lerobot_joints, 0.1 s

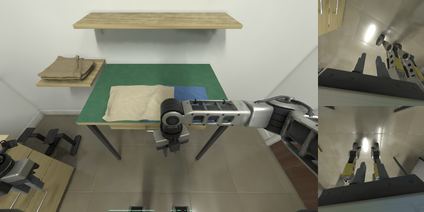R joints 61 23 -89 114 71 -93 76, 275 -44 886, -18 -5 -98, 25 -97 0, 30. L joints 78 109 -116 128 76 -69 36, 160 413 886, -20 -5 -98, 25 -97 0, 30. Torso joints 481. Base. Head 0 50. Camera 117 0 1350, 64 0 -77, 0 -100 0
{"right_j1.pos": 60.5, "right_j2.pos": 23.4, "right_j3.pos": -89.3, "right_j4.pos": 113.8, "right_j5.pos": 71.3, "right_j6.pos": -93.4, "right_j7.pos": 75.7, "right_grip.pos": 28, "left_j1.pos": 78.2, "left_j2.pos": 108.7, "left_j3.pos": -115.6, "left_j4.pos": 128.5, "left_j5.pos": 76.4, "left_j6.pos": -68.8, "left_j7.pos": 35.5, "left_grip.pos": 27, "t1.pos": 481.3, "forward.pos": 0.0, "left.pos": 0.0, "turn_left.pos": 0.0, "pan.pos": 0.1, "tilt.pos": 50.0}

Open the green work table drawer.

{"right_j1.pos": 60.8, "right_j2.pos": 23.3, "right_j3.pos": -91.2, "right_j4.pos": 115.7, "right_j5.pos": 66.9, "right_j6.pos": -92.6, "right_j7.pos": 74.6, "right_grip.pos": 28, "left_j1.pos": 78.2, "left_j2.pos": 108.7, "left_j3.pos": -115.6, "left_j4.pos": 128.5, "left_j5.pos": 76.4, "left_j6.pos": -68.8, "left_j7.pos": 35.5, "left_grip.pos": 27, "t1.pos": 481.3, "forward.pos": -0.1, "left.pos": 0.0, "turn_left.pos": 0.0, "pan.pos": 0.1, "tilt.pos": 50.0}
